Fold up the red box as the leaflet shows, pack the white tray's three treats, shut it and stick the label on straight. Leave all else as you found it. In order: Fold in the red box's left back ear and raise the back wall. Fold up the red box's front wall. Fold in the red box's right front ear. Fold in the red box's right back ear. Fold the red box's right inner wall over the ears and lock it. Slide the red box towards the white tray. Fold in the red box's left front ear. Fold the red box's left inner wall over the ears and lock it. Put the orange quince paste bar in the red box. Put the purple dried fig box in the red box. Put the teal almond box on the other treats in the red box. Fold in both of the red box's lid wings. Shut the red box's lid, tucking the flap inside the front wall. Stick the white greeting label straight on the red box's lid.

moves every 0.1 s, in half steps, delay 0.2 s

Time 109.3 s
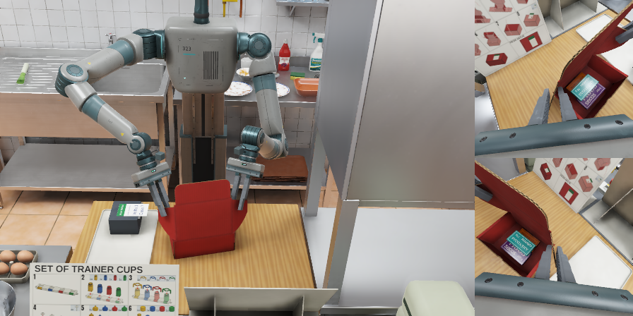C532 R443775589536583457426497433012e354678656 L503775600482582446407502536010e545766701

R510500513493550496500e524548493 L485502510493452504500
R506500508494552494500 L490504510493450504500
R506498508494550492500 L489504509493450507500
R507498510494550492500 L487504510490452507500
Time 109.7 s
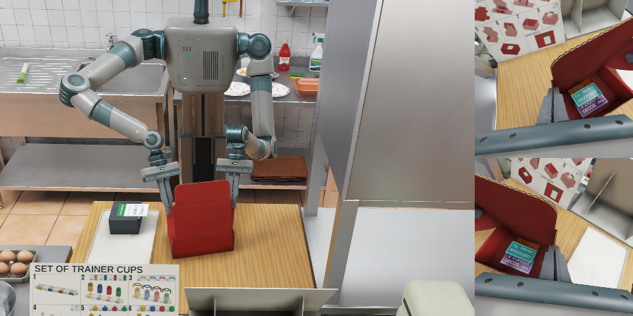C532 R446776592524580446411497455002e356687655 L500775601498580440400504509002e534770703

R507500513490548490500 L486506512489454506500
R506506520479536490500 L489514517477466503500
R502514527467520491500e506570514 L492520526466478498500
R498520534459508491500e493578524 L495528534457490495500
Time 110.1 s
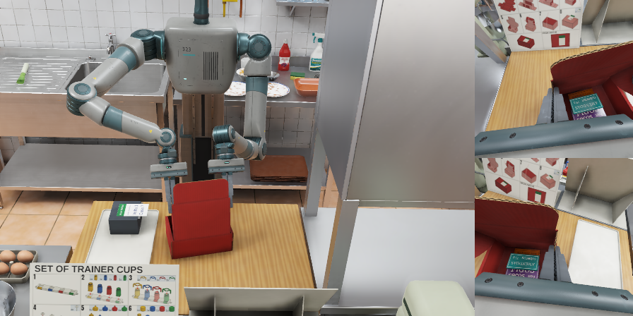C532 R448776593512577437402500482002e361695654 L498775602512577437402500481002e522772706

R495526537455502492500e489584531 L496532535455498492500
R496528535456500494500e492586534 L499536535456500491500
R496532530457496495500e496584535 L499538533459502491500
R496534527459496496500e501582537 L502542530460504489500
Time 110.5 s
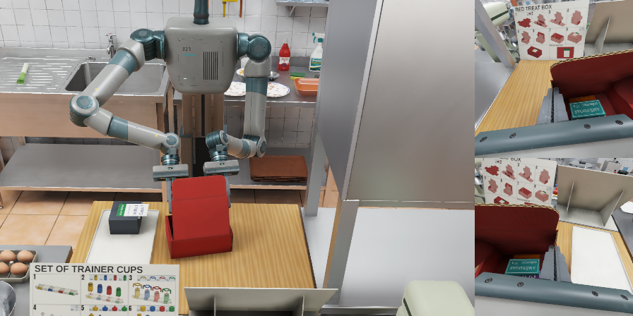C532 R447780598512557419401503488002e361708658 L496779607519557420403497475002e522779722

R496536524459496496500e503578537 L503544528460504489500
R496536521460496498500e510574535 L503546525463504489500
R497534520460496498500e515568534 L505546524466502489500
R499532516466498498500 L503544520472502492500
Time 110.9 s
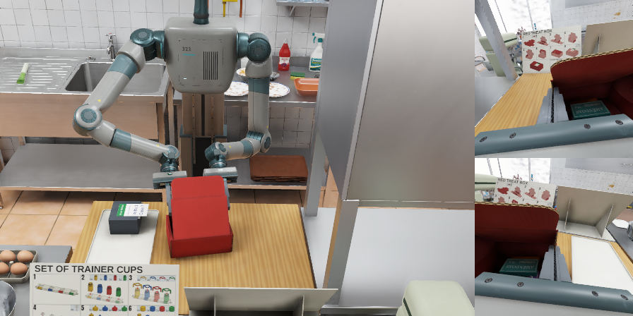C532 R446785602515533407401503485002e360723665 L495784611519531407402497479002e529783740

R499528513472498498500 L503540517477502492500
R500518508484500499500 L503532511487500496500
R500508508494500500514 L503522511499500499514
R499500521 L500516525
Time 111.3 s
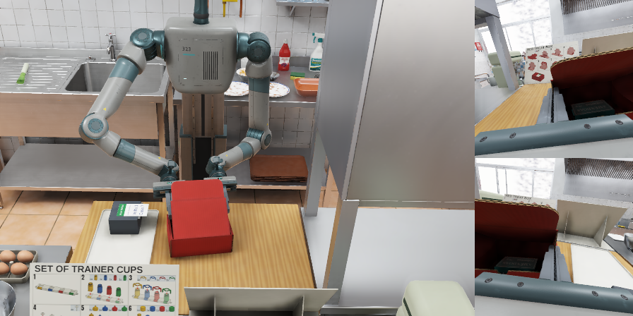C532 R445790605518511402402501482002e363735670 L495788614519509402402498481002e530783750

R494494541e486498506 L496500544
R488486575507500501500e475500515 L488486572507500501500
R484476594510500501497e468496516 L487476596510500504492
R493466582514500503500e470488508 L513468599520500511500
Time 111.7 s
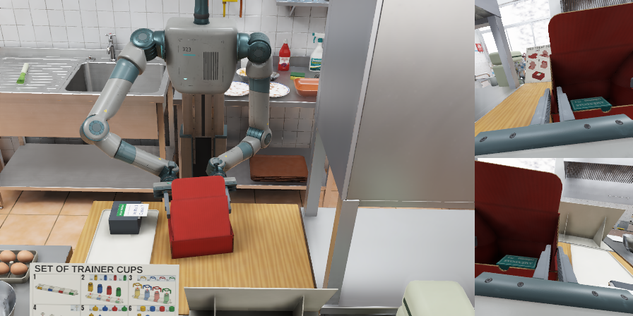C532 R445791608518510402402501483016e363737672 L495791618519510402402499481016e530783753

R505458552518500504497 L542464586530502518495
R516452527521500504500 L562464554537504522500
R521450515523500505500 L563468522541508523500e577494469
R523452514523500505500 L549474472543510522500e572496406
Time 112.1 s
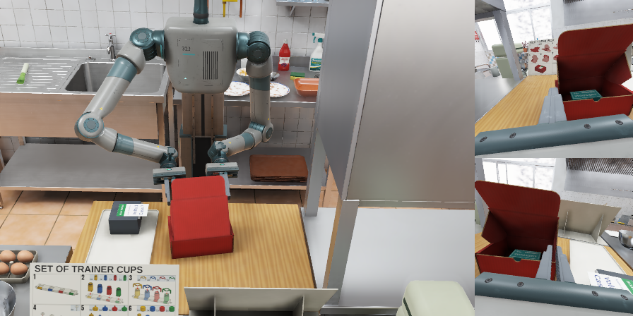C532 R444785621517519403402502482010e358735674 L497786633518523404402494481000e532782766

R523450517523500505497 L533476429544512521500e561492351
R521450518523500505500 L522478396546514519500
R521450518523500505495e511460469 L518478384546514519500
R523452517524498504500e518458467 L517476380546514519500
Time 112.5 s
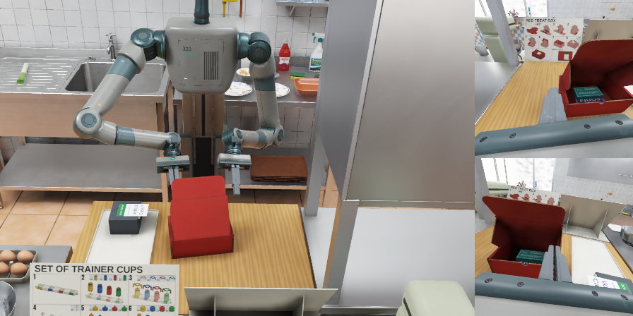C532 R447777623517533407402501483004e357729670 L505782628508547412402486484000e544782756

R530452515524498504500e523456464 L515474381544514521500
R534452514523500505500 L517474382544516521500
R538452512523500505500 L515474384544516521500
R543452511523500505500 L511478388544516521500
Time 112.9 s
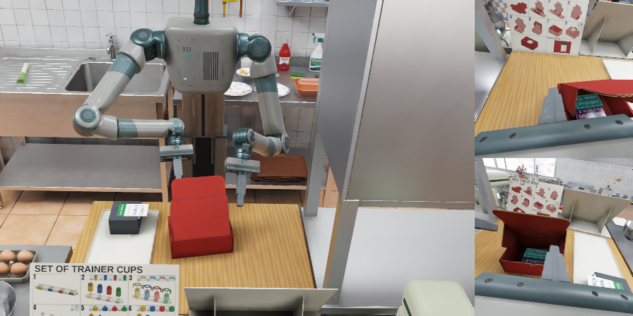C532 R451769625516546413402501482000e360723665 L508779608495569427403480487000e548776724

R544454509524500504500 L500486394541516523500
R547452509524500504500e549458464 L475508411533516529500
R545454511524500504500e550456465 L448532430526518536500
R547452509523498505500e552454467 L424556449520518539500
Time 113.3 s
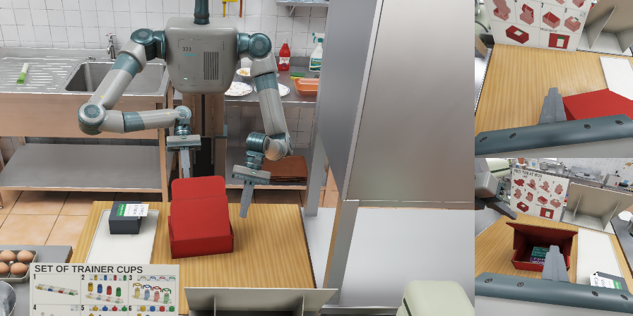C532 R458762627515557420402500482000e367717659 L510776588480583448405471489000e549763696

R548456508523498505500e552458469 L413568457518518542500
R550458501521498504500e551460474 L407574463516516544500
R552464492521500504500 L408574469513516544500
R555472484518500504500 L414576497512514537500
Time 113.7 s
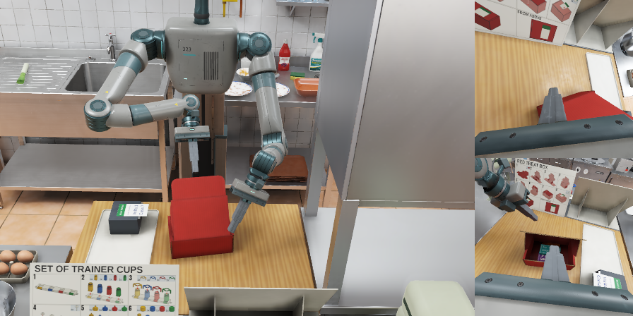C532 R467755628514568428402500482000e375710653 L498785579457582462413451494000e542756685

R553478479517500503500 L424574524507510527500
R538486484 L448554533504506515500
L474528524
hold
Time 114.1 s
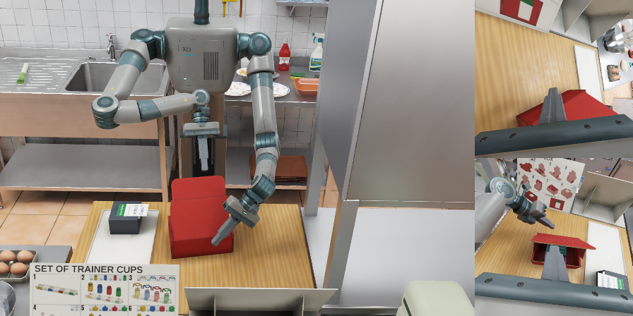C532 R475750624512576436402500482000e385705649 L484798578438573472424435496000e534754681

hold
hold
hold
L500498503
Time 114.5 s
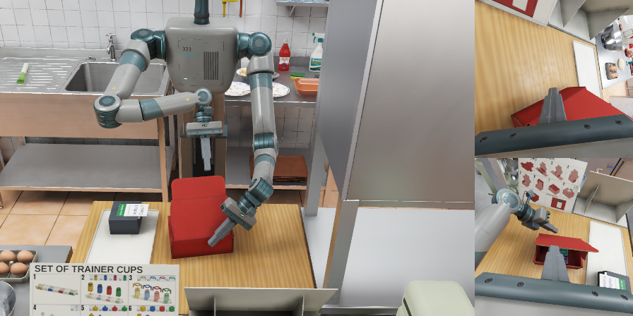C532 R477750624512577437402500482000e387704649 L482800579436572473426433497000e533756683

R500500500
R501508487 L499498510
R504518473500498500500 L497500514499498501500
R502520472 L496502518
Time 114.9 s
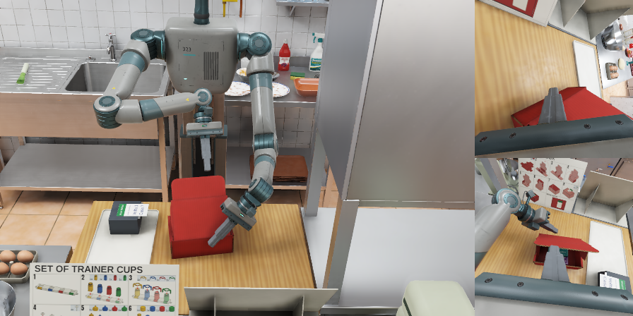C532 R477750624512577437402500481000e386704649 L482800579436572473426433497000e533756683

R501518482 L496500518
R497520503496500499500e496510504 L496500516
R496530521493500499500
R492548534487500499500 L500496506
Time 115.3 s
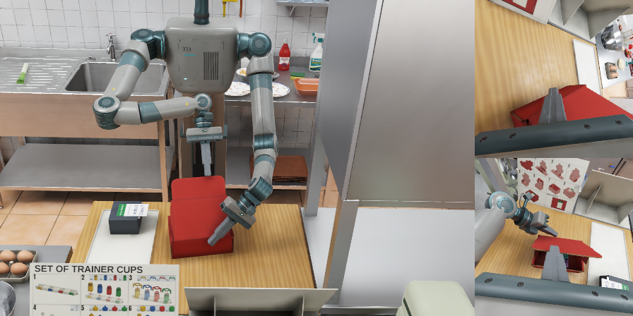C532 R478753619513577437402500481000e386705649 L481800582436572472426433496000e533758686

R492568540483500497500 L503488508
R492590537476500496500 L507462524
R493608527472500495500e495590537 L508434541
R495616511466500492500e496590541 L504420557
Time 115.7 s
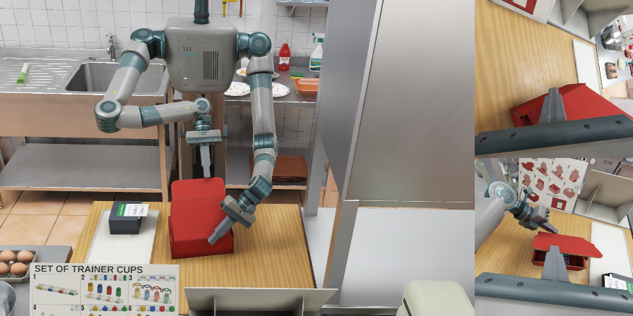C532 R476760626513572431402500481000e385710651 L482800583437572471426433496000e533759686

R499606501463500492500e499584541 L497426561
R501592490460500492500e503576540 L494446552
R504576479462500494500e510564535 L491464544
R505554469465500493500e512548528 L493478530
